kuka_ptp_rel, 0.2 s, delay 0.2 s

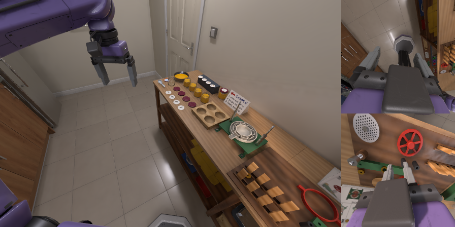R joints 141 24 -72 127 73 -42 95, 137 -567 123, 1 1 -100, 53 85 1, 30. L joints 151 34 49 82 -1 -123 76, 494 228 482, 0 0 -100, 0 -100 0, 94. Torso joints 810. Base. Camera 131 9 708, 70 8 -71, 11 -99 0

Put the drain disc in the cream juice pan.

R: PTP_REL {A1 0.81, A2 8.09, A3 -3.74, A4 -3.23, A5 4.11, A6 0.02, A7 -1.48}
L: PTP_REL {A1 -0.08, A2 -0.06, A3 0.01, A4 -0.09, A5 -0.01, A6 0.01, A7 -0.04}
